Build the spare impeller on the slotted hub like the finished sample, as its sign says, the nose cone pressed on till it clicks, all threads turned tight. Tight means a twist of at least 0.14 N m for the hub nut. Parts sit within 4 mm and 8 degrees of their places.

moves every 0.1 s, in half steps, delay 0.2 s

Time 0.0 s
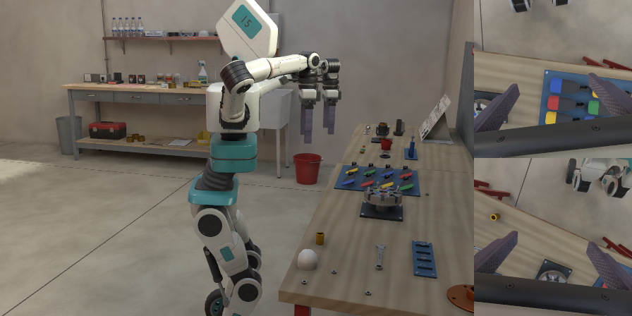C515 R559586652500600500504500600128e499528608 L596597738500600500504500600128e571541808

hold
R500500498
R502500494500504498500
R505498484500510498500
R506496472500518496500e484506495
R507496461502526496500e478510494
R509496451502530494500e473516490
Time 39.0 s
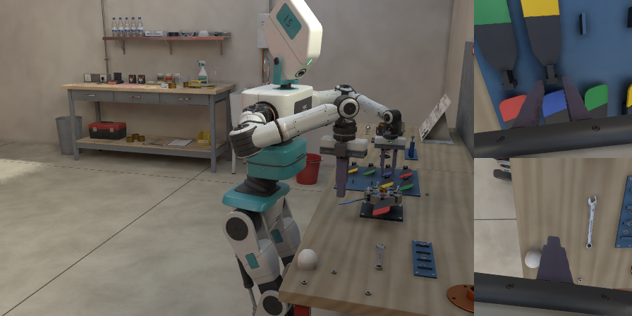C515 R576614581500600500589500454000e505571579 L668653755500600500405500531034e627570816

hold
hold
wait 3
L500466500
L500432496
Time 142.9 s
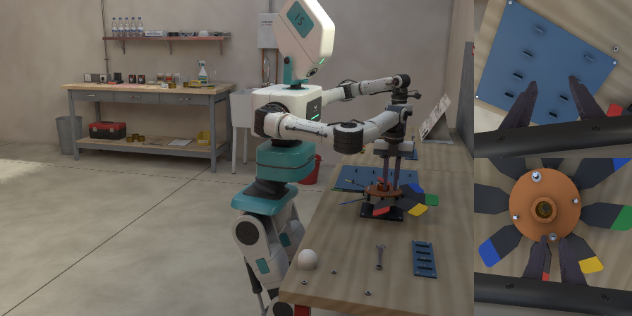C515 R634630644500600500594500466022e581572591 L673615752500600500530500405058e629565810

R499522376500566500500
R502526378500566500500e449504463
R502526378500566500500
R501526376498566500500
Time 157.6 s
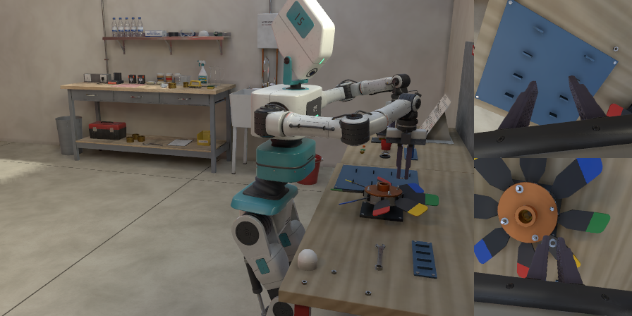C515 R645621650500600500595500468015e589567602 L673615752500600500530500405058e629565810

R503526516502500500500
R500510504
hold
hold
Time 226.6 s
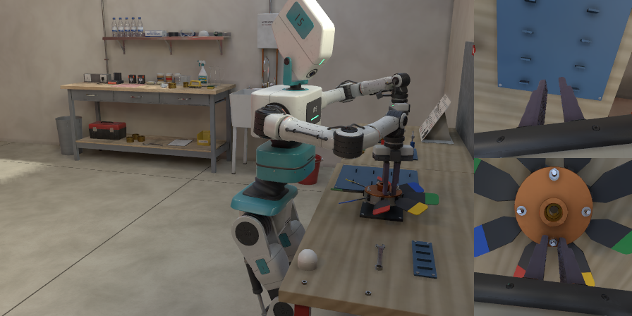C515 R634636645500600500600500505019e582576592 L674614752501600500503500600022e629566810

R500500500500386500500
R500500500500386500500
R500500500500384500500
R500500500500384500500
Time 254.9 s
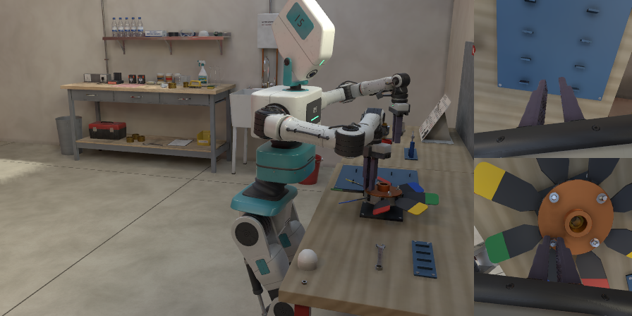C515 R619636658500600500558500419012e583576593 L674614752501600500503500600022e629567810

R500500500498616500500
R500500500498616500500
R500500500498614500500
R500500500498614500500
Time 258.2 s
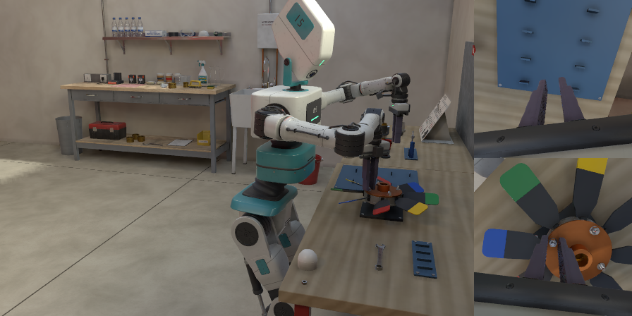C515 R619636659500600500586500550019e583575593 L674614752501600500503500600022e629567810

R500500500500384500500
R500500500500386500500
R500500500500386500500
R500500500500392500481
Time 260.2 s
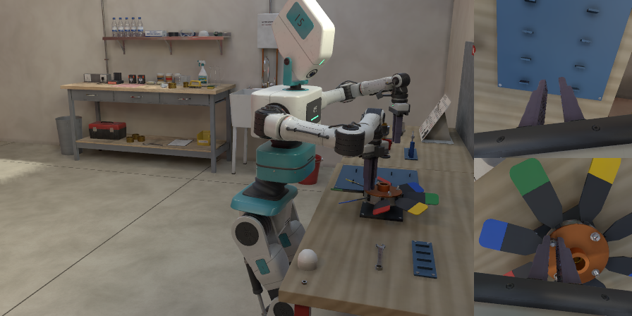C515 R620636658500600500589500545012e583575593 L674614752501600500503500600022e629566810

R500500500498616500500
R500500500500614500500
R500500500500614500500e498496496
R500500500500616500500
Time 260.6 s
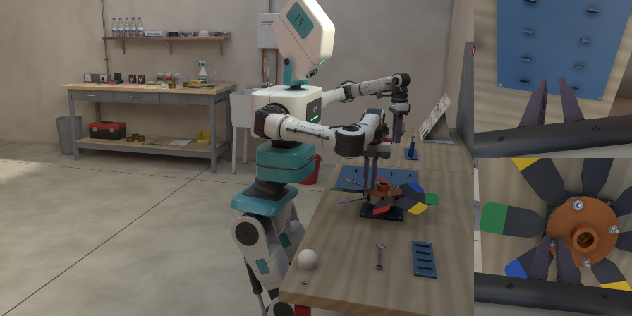C515 R619636658500600500592500460012e583576593 L674614752501600500503500600022e629566810

R500500500498616500500
R500500500498614500500
R500500500498614500500
R500500500498616500500
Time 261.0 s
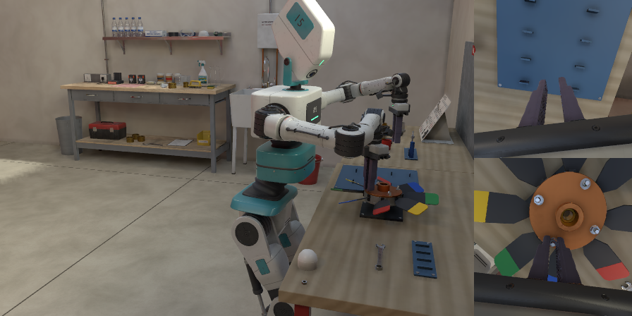C515 R619636659500600500529500404012e583576593 L674614752501600500503500600022e629566810

R500500500498616500500
R500500500498614500500
R500500500498614500500
R500500500498616500500
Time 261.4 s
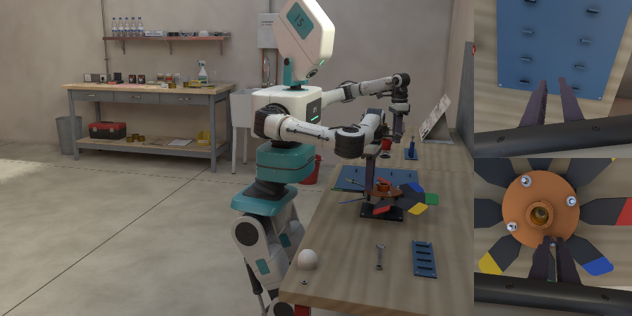C515 R619636659500600500445500416012e583577593 L674614752501600500503500600022e629566810

R500500500498608500510
R500500500498566500507
R500500500500522500500
R500500500500504500500
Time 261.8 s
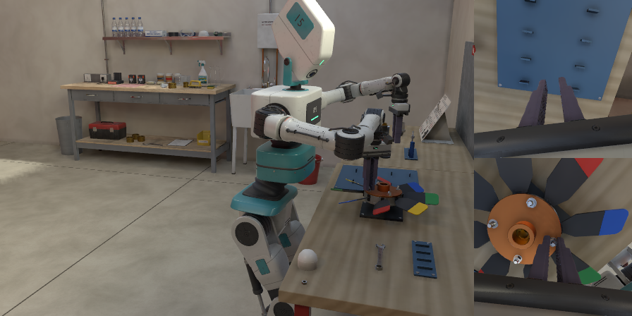C515 R620636659500600500401500486012e583578594 L674614752501600500503500600022e629566810

R500500500500492500500
R500500500500450500500
R500500500500408500500
R500500500500390500500
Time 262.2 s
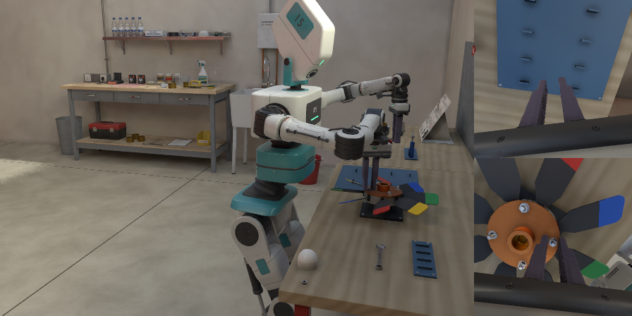C515 R620636659500600500400500494019e583578594 L674614752501600500503500600022e629566810

R500500500500386500500
R500500500500384500500
R500500500502384500500
R500500500502384500500
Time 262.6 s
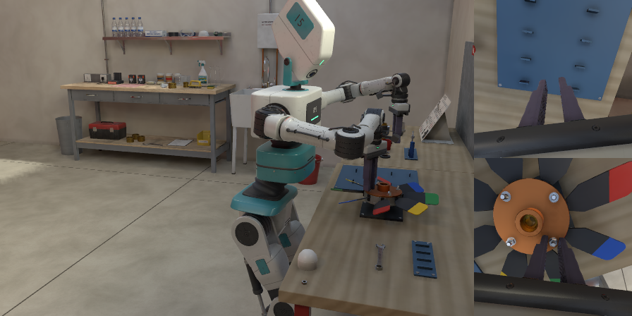C515 R620636659500600500432500426019e583577594 L674614752501600500503500600022e629566810

R500500498500386500500
R500500500500386500500
R500500500500384500500
R500500500500384500500
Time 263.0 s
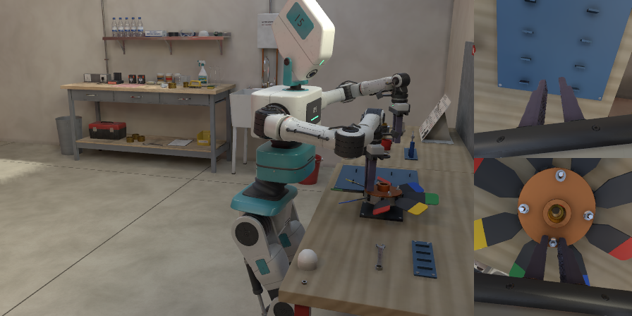C515 R620636658500600500513500401019e583576593 L674614752501600500503500600022e629566810

R500500500502386500500
R500500500502386502500
R500500500500386500500
R500500500500384500500
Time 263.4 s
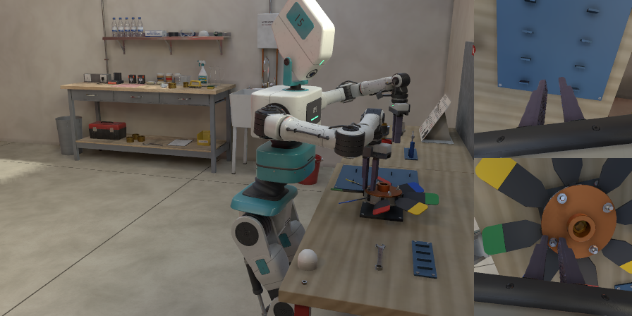C515 R619636659500600500585500447019e583576593 L674614752501600500503500600022e629566810

R500500500500384500500
R500500500500386500500
R500500500500386500500
R500500500500384502500
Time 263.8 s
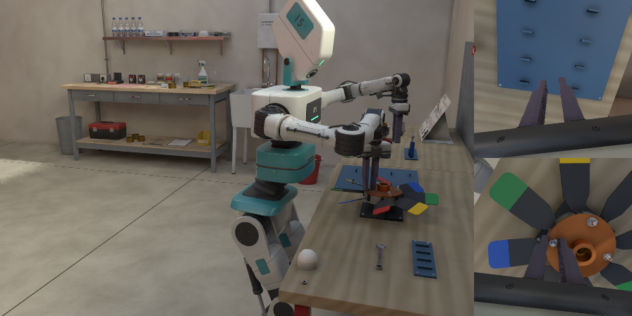C515 R620636658500600500595500531019e583575593 L674614752501600500503500600022e629566810

R500500500500384502500
R500500500502386500500
R500500500502386500500
R500500500500384500500
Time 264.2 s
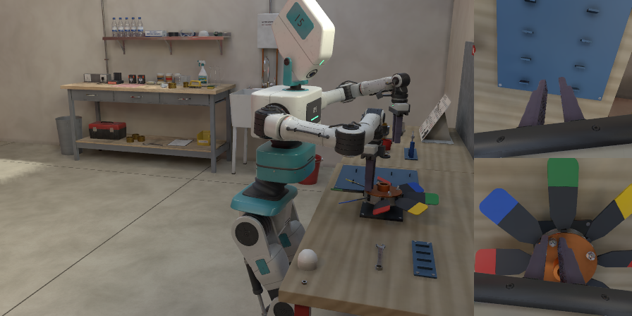C515 R620636659500600500538501593019e583575593 L674614752501600500503500600022e629566810

R500500500500392500481
R500500500500434500500
R500500500500478500500
hold
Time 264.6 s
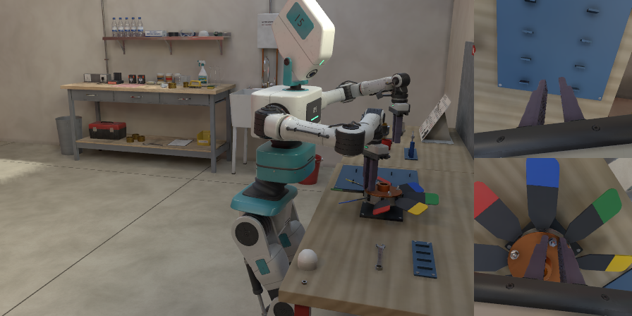C515 R620636659500600500455500589019e583574593 L674614752501600500503500600022e629566810

R500500500500500500500
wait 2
R500500500500546500500
R500500500500594500500
R500500500500608500500
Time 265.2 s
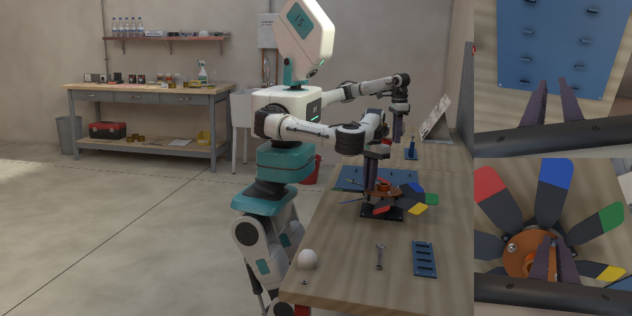C515 R620636659500600500446500584012e583574593 L674614752501600500503500600022e629566810

R500500500498608500500
R500500500498610500500e502494502
R500500500500610500500
R500500500500610500500
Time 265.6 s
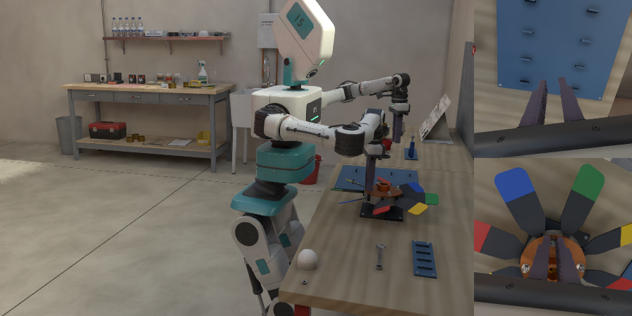C515 R620636659500600500519500598012e583575593 L674614752501600500503500600022e629566810

R500500500500610500500
R500500500500610500500
R500500500498610500500
R500500500498610500500
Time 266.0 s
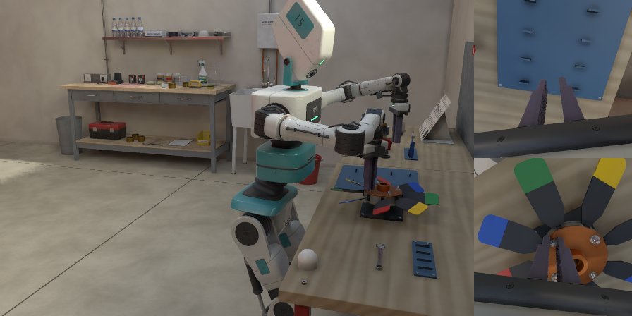C515 R620636659500600500586500552012e583575593 L674614752501600500503500600022e629566810

R500500500500610500500
R500500500500610500500
R500500500498610500500
R500500500498610500500
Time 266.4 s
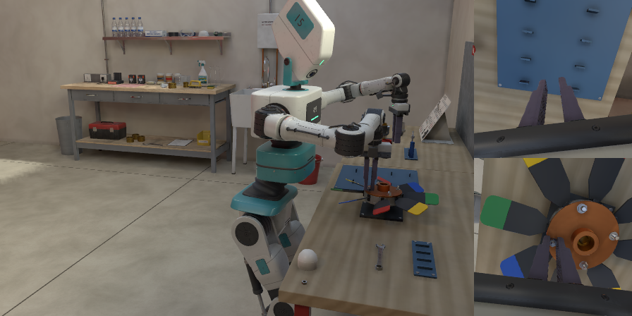C515 R620636659500600500596500471012e583575593 L674614752501600500503500600022e629566810

R500500500498610500500
R500500500500610498500
R500500500498610498500
R500500500498610500500
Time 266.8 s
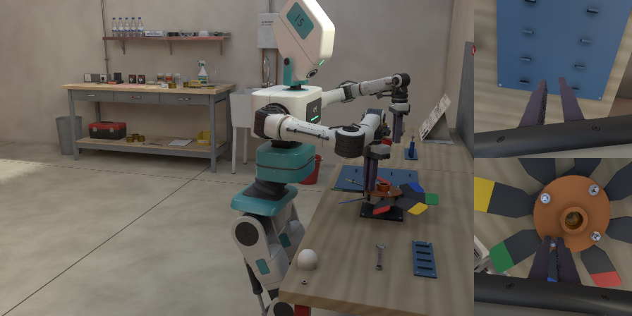C515 R619636659499600500543500410012e583576593 L674614752501600500503500600022e629566810

R500500500500606500500
R500500500500586500500
R500500500500566500500
R500500500498560500500
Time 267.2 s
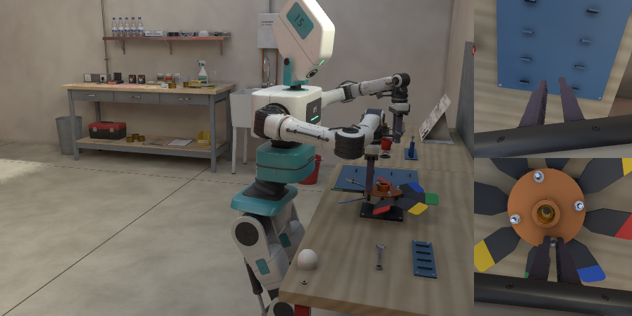C515 R619636659500600500463500407012e583577593 L674614752501600500503500600022e629566810

R500500500498554500500
R500500500500534500500
hold
hold
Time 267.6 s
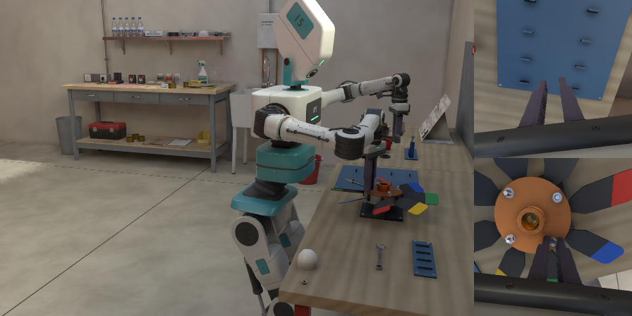C515 R619636659500600499427500432013e583578594 L674614752501600500503500600022e629566810

R500500500500504500510
R500500500500504500509
hold
hold
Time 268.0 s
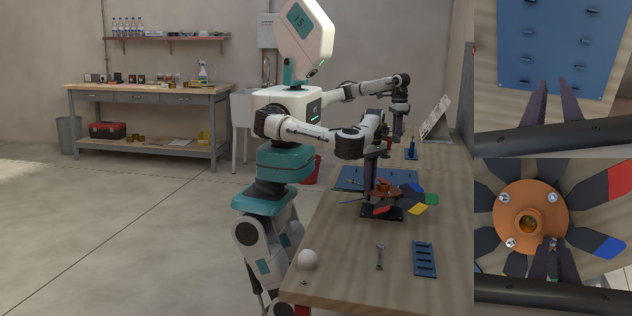C515 R619636659500600500423500436013e583578594 L674614752501600500503500600022e629566810

hold
hold
hold
hold
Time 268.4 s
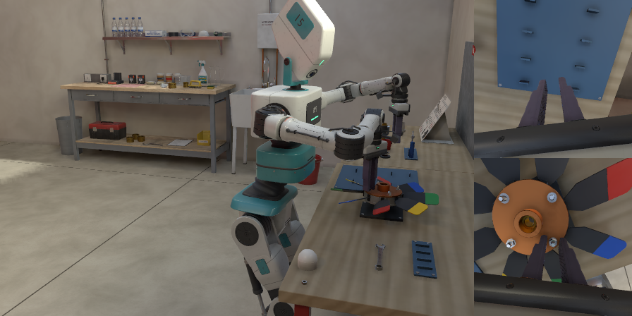C515 R619636659500600500422500437022e583578594 L674614752501600500503500600022e629566810

R500470498500498500500
R493444488500494500504
R473452454500480500500
R452476417500466500500
R441496398500458502500
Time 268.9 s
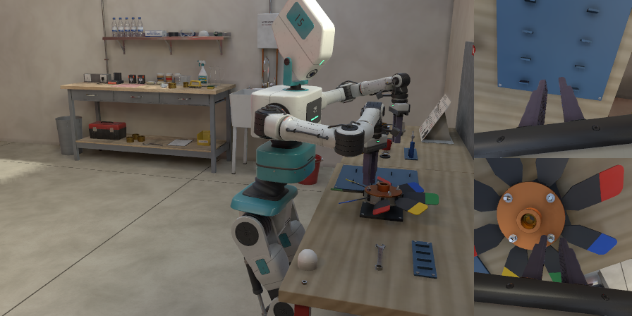C515 R618629656500600500425500434025e583575593 L674614752501600499503501600022e629566810

R437508394500456502500
R437514396500456502500
R439516396500456502500e376500442
R439516396500456502500
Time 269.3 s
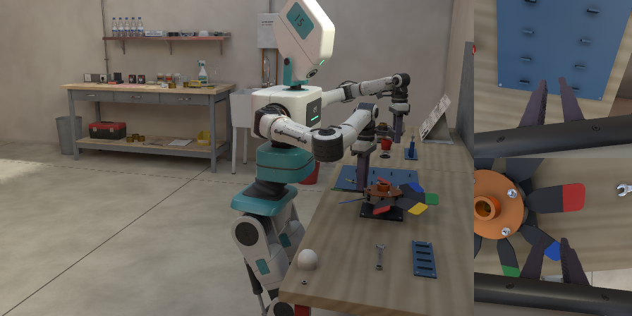C515 R605628634500600500449500414026e564575577 L674614752501600499503501600022e629566810

R439514396498456500500
R439514394498454500500
R439514394500454500500
R439514396500456500500
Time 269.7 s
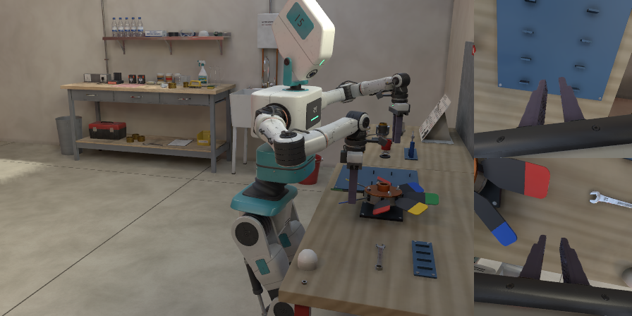C515 R591632612500600500481500402026e535575568 L674614752501600499503501600022e629566810

R439514396498456502500
R439514396498454502500
R439514396500454500500
R439514394500454500500
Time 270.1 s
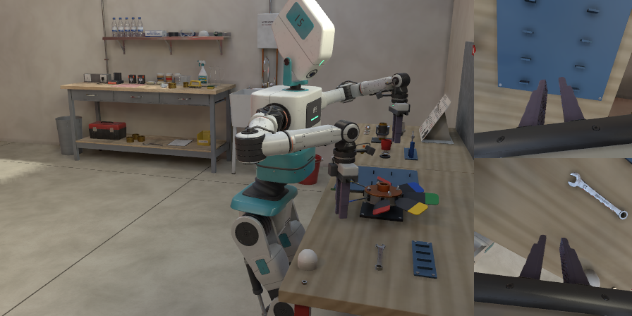C515 R578635589500600500514500401026e508573569 L674614752501600499503501600022e629566810

R439514396498454500500
R439514396498454500500
R439516396498456500500
R439516396500456500500e475500512
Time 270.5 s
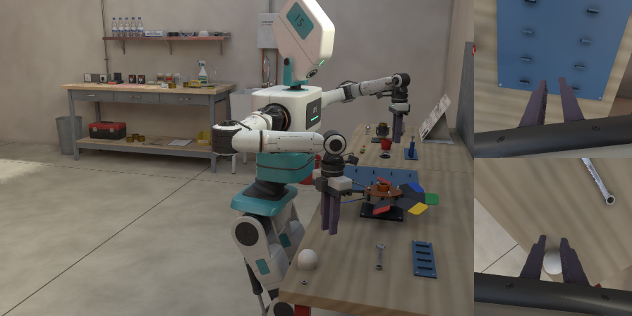C515 R564638566500600500547500412026e491568575 L674614752501600499503501600022e629566810

R441518396500454500500
R443526400498456500500
R446540410498460500500
R464550440498474500500
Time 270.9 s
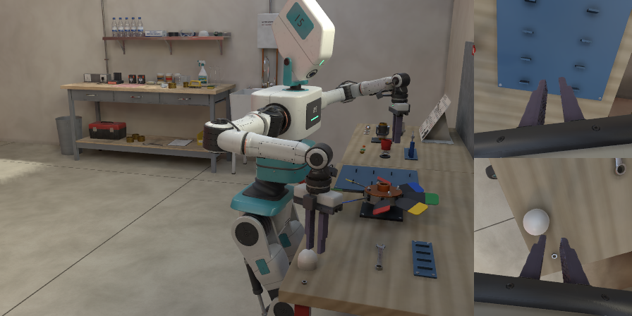C515 R550642543500600501573501432026e485567578 L674614752501600499503501600022e629566810

R484554473498488500500
R497534492498494500500
R502512500
hold
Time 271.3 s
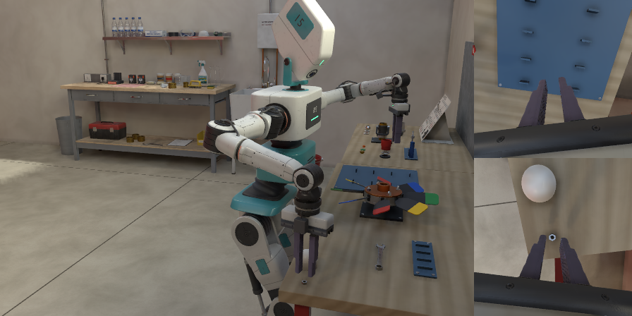C515 R543652532500600501583500445026e486567577 L674614752501600500503500600022e629566810

hold
hold
hold
R500510502500482500500
R498522504500466500500
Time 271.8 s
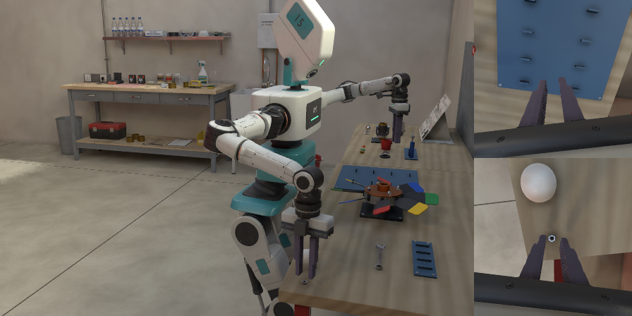C515 R543653532500600500584500445026e486568577 L674614752501600500503500600022e629566810

R498526504500474500500
R500524502500490500474
R500514500
hold
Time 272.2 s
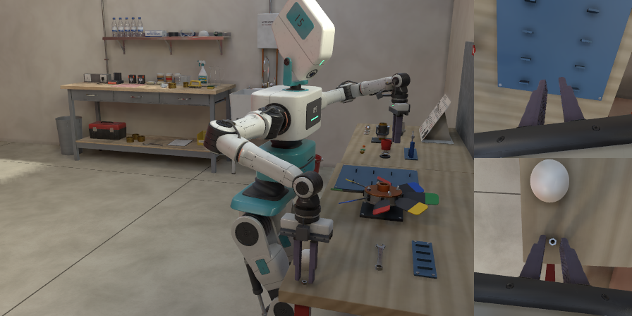C515 R543657532500600500592500460026e486568577 L674614752501600500503500600022e629566810

hold
R500500500
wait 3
R502466504500498500500
R509432509500494500500
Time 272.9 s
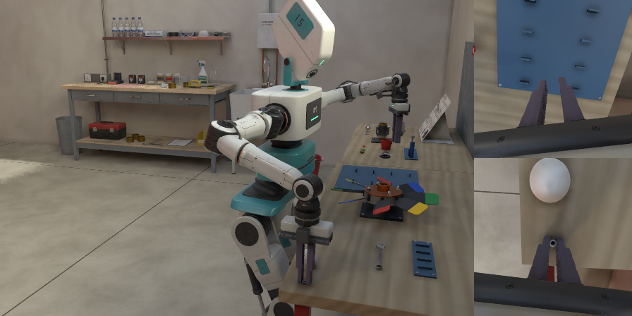C515 R543658532500600500592500460012e487568577 L674614752501600500503500600022e629566810

R526422532500484500500
R546430557500472502500
R559448574500462502500
R568468584502456500500
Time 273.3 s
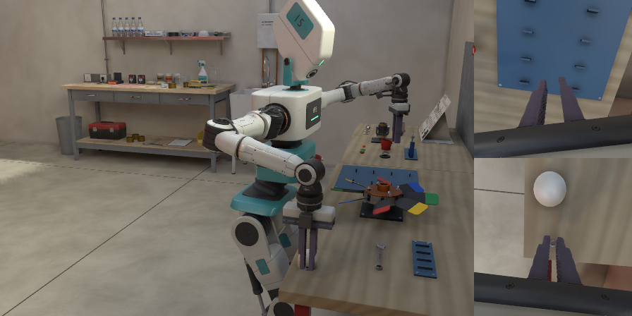C515 R546647536500600500594500466012e485567578 L674614752501600500503500600022e629566810

R570480589502454500500
R570482589502454500500
R570484589502454500500
R572484589502454500500
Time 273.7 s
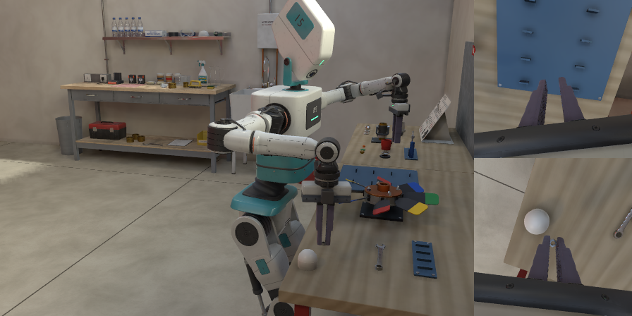C515 R560638553500600499600500497012e489568576 L674614752501600500503500600022e629566810

R572484589502454500500
R570484589502454500500e579514477
R570484589502454500500e587508480
R572484589502456500500e593506484
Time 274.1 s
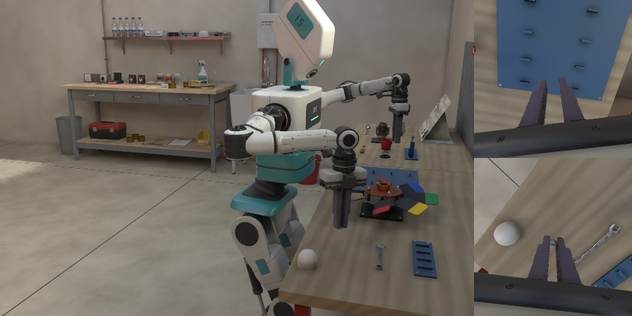C515 R576634573499600499595501532012e502572570 L674614752501600500503500600022e629566810

R572484589502456500500
R570482587502454500500
R570482589502454500500
R570484589500454498500
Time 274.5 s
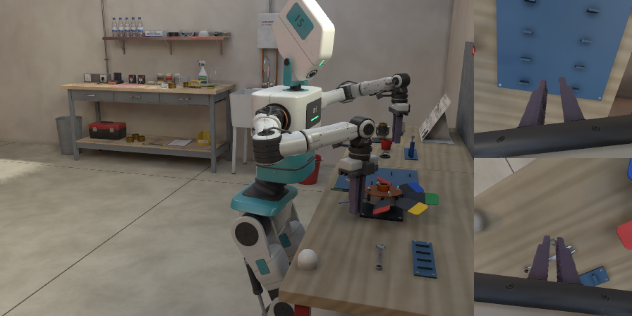C515 R592631592499600500578501562012e523573567 L674614752501600500503500600022e629567810

R572484589500454498500
R572484589502454500500
R570484589502454500500
R570484589502454498500e598472549
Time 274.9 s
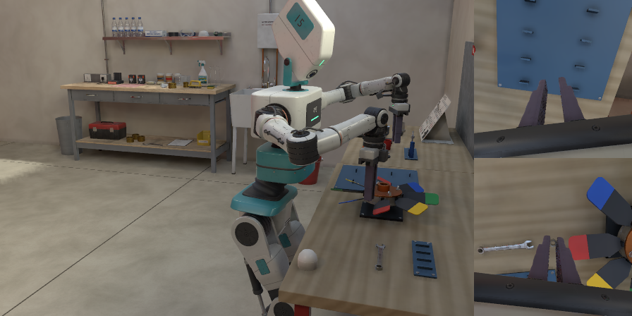C515 R608627612499600499551501586012e548574570 L674614752501600500503500600022e629567810

R572482589502456498500e590458558
R572482587500456498500
R570484589502454498500
R570484589502454498500
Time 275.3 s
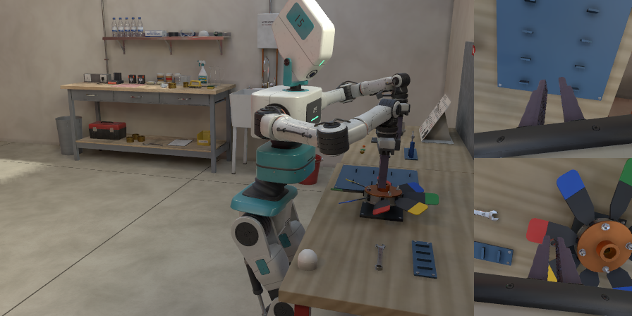C515 R624623632499600500519500598012e570569582 L674614752501600500503500600022e629567810

R572488589502454498500
R568498584500456498500
R550520561500468498500
R530536534502482496500
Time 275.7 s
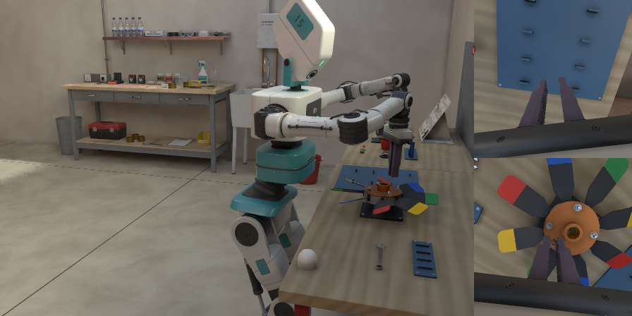C515 R639620651498600500483500599012e588566599 L674614752501600500503500600022e629567810

R513530513502492498500
hold
hold
hold
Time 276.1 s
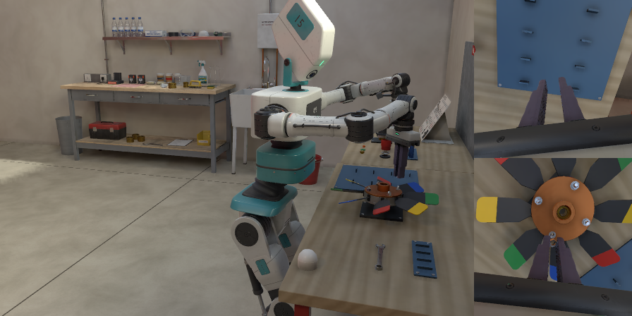C515 R647625661499600500467500594012e594568609 L674614752501600500503500600022e629567810

R500514496
R500528496
R500532498
R500526498
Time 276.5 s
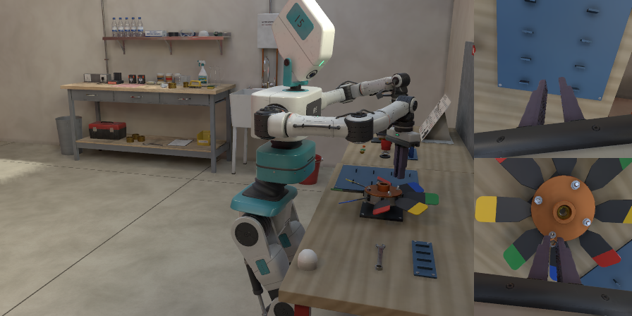C515 R647626660499600500467500594012e594569609 L674614752501600500503500600022e629567810

R500516500
hold
hold
hold
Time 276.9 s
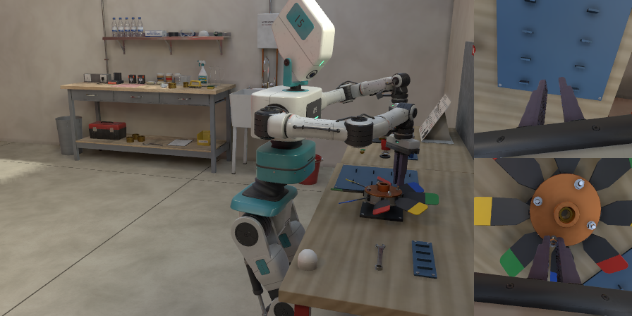C515 R647632660499600500467500594012e593571608 L674614752501600500503500600022e629567810

R498502500
R500506500
R500510500
R500512500
R500514500
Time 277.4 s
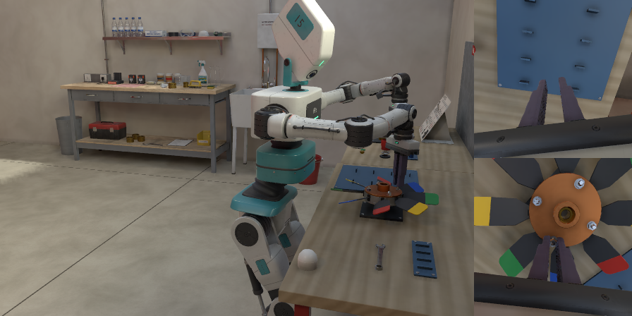C515 R647633660499600500467500594012e593572608 L674614752501600500503500600022e629567810

R500512500
hold
R500506498
hold
